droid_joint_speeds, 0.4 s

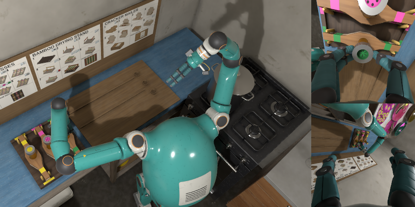R joints 169 53 -50 80 -37 93 154, 181 36 636, 0 67 -75, -64 57 51, 126, tips 0 -75 146, 12 74 147, -12 74 147. L joints 136 126 -108 111 -80 94 36, 347 523 146, -2 2 -100, 91 42 -1, 39, tips 0 29 145, 12 -28 146, -12 -27 146. Torso joints 400. Base. Camera -459 524 1600, 46 -31 -83, -37 -92 13

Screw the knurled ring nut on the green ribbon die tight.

[0.00, 0.00, 0.00, -0.01, 0.00, 0.00, 0.00, 0.00, 0.000, 0.000, 0.000, 0.000, 0.000, 0.000, 0.000, 0.000, 0.000, 0.05, 0.04, -0.02, 0.04, -0.04, 0.00, -2.23, 0.81, 0.000, 0.000, 0.000, 0.000, 0.000, 0.000, 0.000, 0.000, 0.000, -0.001, 0.000, 0.000, 0.000]
